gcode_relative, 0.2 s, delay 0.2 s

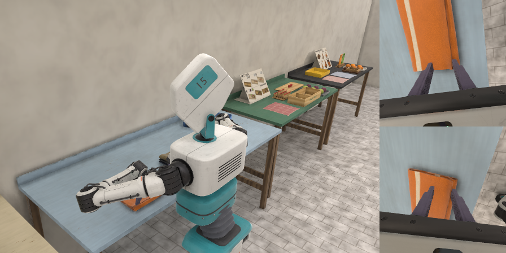R 401 -127 862, 40 11 -91, -92 6 -40, 45. L 419 105 862, 38 -17 -91, -92 6 -39, 50. Base. Camera -653 986 1880, 58 -71 -41, -77 -64 3

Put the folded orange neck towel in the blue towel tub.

T1 G91 G1 X-2.3 Y0.5 Z5.4 A0.0 B1.2 C0.0 S47.4
T2 G91 G1 X-1.4 Y-0.3 Z5.3 A0.0 B1.1 C0.0 S50.2
